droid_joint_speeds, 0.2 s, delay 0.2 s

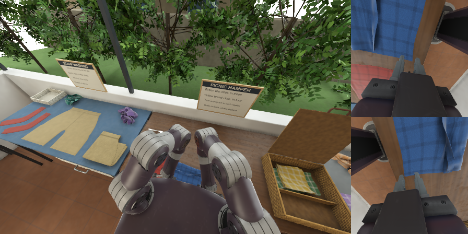R joints -30 67 32 119 1 -38 -59, 199 -110 55, 1 -1 -100, 100 -2 1, 28. L joints -27 44 67 95 -1 -26 -64, 204 115 54, 1 -1 -100, -100 3 -1, 28. Torso joints 888. Base. Head 15 48. Camera 15 21 962, 65 17 -74, 26 -97 0

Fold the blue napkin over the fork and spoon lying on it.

[-0.01, 0.00, 0.00, 0.00, 0.00, -0.01, 0.01, 0.70, 0.00, 0.00, 0.00, 0.00, 0.00, -0.01, 0.00, 0.70, 0.000, 0.000, 0.000, 0.00, 0.00, 0.00]
